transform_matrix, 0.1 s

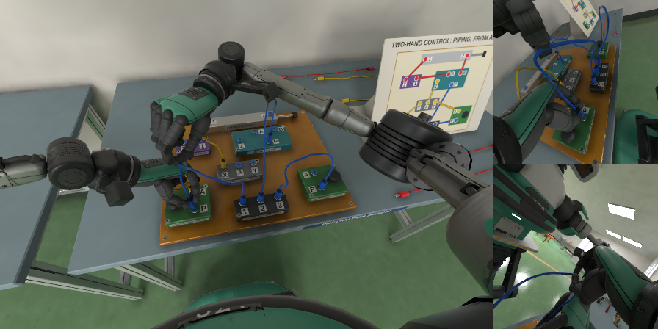R 336 57 1036, -54 46 -70, -54 45 71, 0, tips 18 39 107, 19 52 108, 6 45 62, -10 43 56, -22 41 51. L 347 59 893, -24 -21 -95, -61 79 -2, 5, tips 15 -35 124, 24 -56 126, 7 -55 125, -10 -42 57, -22 -41 51. Base. Head -11 49. Camera 116 -16 1318, 57 -13 -81, -20 -98 2
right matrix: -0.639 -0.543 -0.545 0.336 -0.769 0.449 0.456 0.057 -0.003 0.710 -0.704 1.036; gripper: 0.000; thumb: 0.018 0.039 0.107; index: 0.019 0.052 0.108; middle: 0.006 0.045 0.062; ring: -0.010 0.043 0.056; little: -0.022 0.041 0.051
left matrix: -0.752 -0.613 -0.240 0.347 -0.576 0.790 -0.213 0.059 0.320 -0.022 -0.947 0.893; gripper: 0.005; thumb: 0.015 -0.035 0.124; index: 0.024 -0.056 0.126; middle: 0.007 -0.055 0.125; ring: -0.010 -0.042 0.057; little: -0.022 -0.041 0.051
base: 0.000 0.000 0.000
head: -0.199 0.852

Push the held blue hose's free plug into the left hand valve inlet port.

right matrix: -0.639 -0.543 -0.545 0.336 -0.769 0.449 0.456 0.057 -0.003 0.710 -0.704 1.034; thumb: 0.018 0.046 0.103; index: 0.020 0.046 0.104; middle: 0.006 0.045 0.063; ring: -0.010 0.044 0.055; little: -0.021 0.041 0.051
left matrix: -0.763 -0.612 -0.208 0.346 -0.580 0.790 -0.198 0.059 0.285 -0.031 -0.958 0.892; gripper: 0.000; thumb: 0.017 -0.053 0.118; index: 0.022 -0.046 0.122; middle: 0.006 -0.047 0.121; little: -0.021 -0.041 0.052
